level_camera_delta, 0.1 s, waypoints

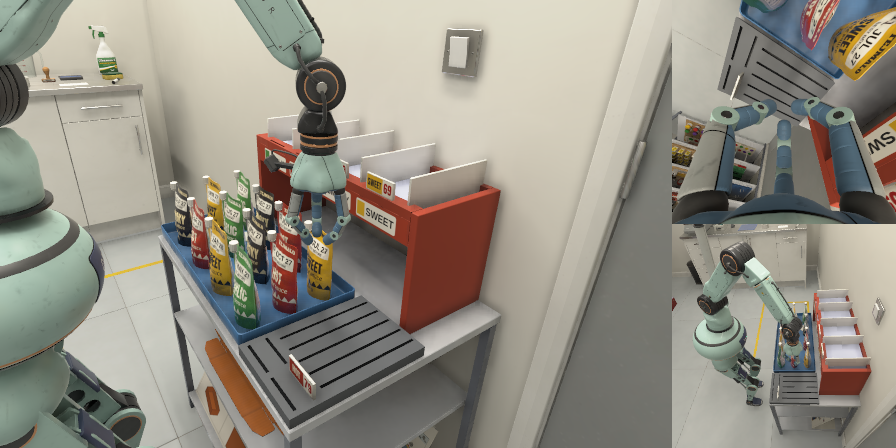R -25 340 654, -1 100 -2, 82 2 57, 21, tips 0 -18 146, 16 9 146, -16 9 146. Base. Camera 571, 1 44 90, 100 -2 0

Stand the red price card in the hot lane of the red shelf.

R493555447495500501501t500499500i500500500m501499500 B500500500
